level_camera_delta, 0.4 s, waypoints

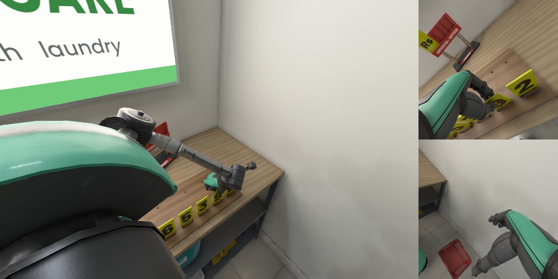R 379 107 -138, 0 100 0, 62 0 79, 96, tips 15 -12 123, 21 106 124, 4 106 125, -13 107 122, -28 104 102. L 35 590 432, 1 100 0, 60 -1 -80, 0, tips 15 -36 124, 24 -51 125, 7 -51 125, -10 -41 58, -21 -40 52. Base. Head 48 36. Camera 686, 0 59 81, 100 0 0

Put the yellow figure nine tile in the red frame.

R500500500t500500500 L490447508501499500500t500489496i499505498m499506497r500500500l500501500 E499499
